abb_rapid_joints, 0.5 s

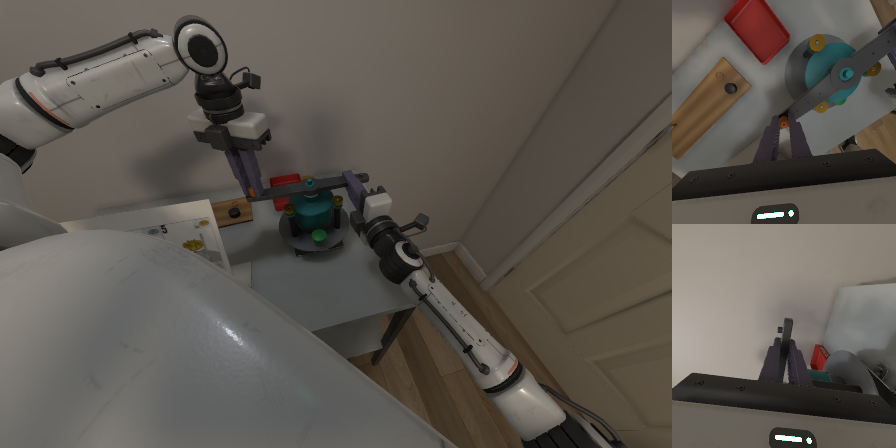R joints 42 -4 -69 77 -30 -15 156, 529 284 1021, 58 81 2, 1 1 -100, 13. L joints 105 87 -91 115 97 -102 48, 351 426 1040, 1 0 -100, 33 -94 0, 17. Torso joints 396. Base. Head 35 48. Camera 132 43 1364, 55 38 -74, 57 -82 0
T_ROB_R: MoveAbsJ [41.9,-4.2,-69.0,77.3,-29.8,-15.3,156.2], vmax, fine, tool0;
T_ROB_R: g_MoveTo 13.1;
T_ROB_L: MoveAbsJ [105.0,87.1,-90.8,114.9,96.6,-102.0,47.8], vmax, fine, tool0;
T_ROB_L: g_MoveTo 16.7;
Set_torso [396.0];
Set_base [0.0,0.0,0.0];
Set_head [34.9,48.0];

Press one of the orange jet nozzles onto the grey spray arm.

T_ROB_R: MoveAbsJ [42.0,-3.9,-69.1,78.4,-25.8,-16.4,152.7], vmax, fine, tool0;
T_ROB_R: g_MoveTo 0.3;
T_ROB_L: MoveAbsJ [105.1,87.0,-90.7,114.6,97.1,-102.4,47.8], vmax, fine, tool0;
T_ROB_L: g_MoveTo 6.2;
Set_torso [394.4];
Set_base [-0.1,0.0,0.0];
